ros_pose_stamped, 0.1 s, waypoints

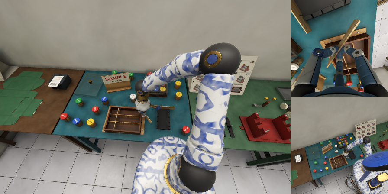R 380 201 106, 0 0 -100, -68 73 0, 0, tips 0 -10 146, 5 3 145, -5 3 146. Base. Camera 13 156 795, 58 5 -81, 8 -100 0
pose: {position: {x: 0.3802, y: 0.2006, z: 0.1056}, orientation: {x: 0.366, y: -0.931, z: -0.002, w: 0.000}}
gripper: {position: 0.0000}
thumb: {thumb_x: 0.0000, thumb_y: -0.0096, thumb_z: 0.1459}
index: {index_x: 0.0050, index_y: 0.0034, index_z: 0.1455}
middle: {middle_x: -0.0050, middle_y: 0.0033, middle_z: 0.1456}
base: {forward: 0.0000, left: 0.0000, turn_left: 0.000}

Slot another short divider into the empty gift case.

pose: {position: {x: 0.3750, y: 0.2384, z: 0.1043}, orientation: {x: 0.258, y: -0.966, z: -0.005, w: -0.001}}
gripper: {position: 0.0261}
thumb: {thumb_x: 0.0000, thumb_y: 0.0135, thumb_z: 0.1310}
index: {index_x: -0.0221, index_y: -0.0127, index_z: 0.1209}
middle: {middle_x: 0.0214, middle_y: -0.0123, middle_z: 0.1214}
base: {forward: 0.0002, left: -0.0003, turn_left: 0.000}
